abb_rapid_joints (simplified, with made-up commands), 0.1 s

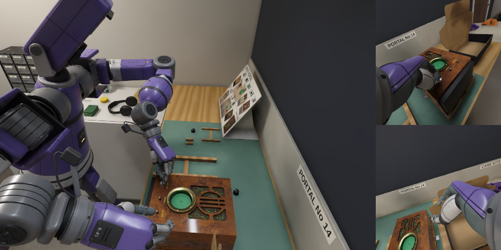R joints 141 103 -103 115 93 -60 60, 419 -390 1252, 35 62 -71, 87 -50 -1, 17, tips 15 24 125, 15 69 126, 6 44 74, -10 40 66. L joints 104 21 -101 122 46 -56 93, 359 -127 1062, -12 -30 -95, -87 49 -5, 0, tips 23 -70 105, 20 -75 127, 6 -45 75, -10 -40 66. Torso joints 515. Base. Camera 483 -619 1641, -5 81 -58, 100 7 2
T_ROB_R: MoveAbsJ [140.7,102.7,-103.0,115.3,92.6,-59.5,60.0], v10, fine, tool0;
T_ROB_R: g_MoveTo 17.4;
T_ROB_R: Set_thumb [14.8,23.8,124.6];
T_ROB_R: Set_index [15.5,68.8,125.7];
T_ROB_R: Set_middle [6.3,43.6,74.2];
T_ROB_R: Set_ring [-10.0,40.4,65.8];
T_ROB_L: MoveAbsJ [103.8,21.3,-100.8,122.1,45.8,-56.4,92.6], v10, fine, tool0;
T_ROB_L: g_MoveTo 0.0;
T_ROB_L: Set_thumb [23.4,-69.6,105.4];
T_ROB_L: Set_index [20.0,-74.6,126.8];
T_ROB_L: Set_middle [6.2,-45.0,75.0];
T_ROB_L: Set_ring [-9.9,-40.4,66.0];
Set_torso [514.6];
Set_base [0.0,0.0,0.0];

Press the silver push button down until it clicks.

T_ROB_R: MoveAbsJ [141.0,102.6,-102.6,115.3,92.7,-59.8,60.0], v30, fine, tool0;
T_ROB_R: g_MoveTo 17.5;
T_ROB_R: Set_thumb [15.2,23.8,124.7];
T_ROB_R: Set_index [15.3,69.0,125.7];
T_ROB_R: Set_ring [-10.0,40.4,65.9];
T_ROB_L: MoveAbsJ [103.3,20.4,-101.9,121.0,47.6,-56.6,91.7], v150, fine, tool0;
T_ROB_L: g_MoveTo 0.1;
T_ROB_L: Set_thumb [23.7,-75.8,100.2];
T_ROB_L: Set_index [18.6,-63.4,123.8];
T_ROB_L: Set_middle [6.6,-44.0,74.6];
T_ROB_L: Set_ring [-9.9,-40.6,65.9];
Set_torso [513.5];
Set_base [0.0,0.2,0.0];
